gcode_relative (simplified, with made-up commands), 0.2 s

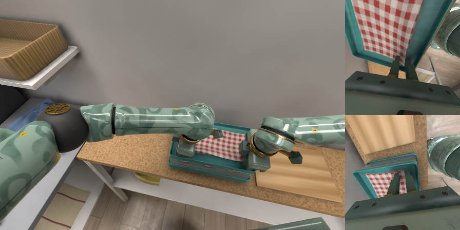R 326 -291 101, 14 -5 -99, -93 34 -15, 16. L 402 -84 102, 20 13 -97, -93 34 -15, 16. Base. Head -8 50. Camera 125 -11 622, 64 -9 -77, -15 -99 0

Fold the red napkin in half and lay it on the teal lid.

T1 G91 G1 X-1.0 Y0.1 Z-0.9
T2 G91 G1 X-0.7 Y0.3 Z-0.9
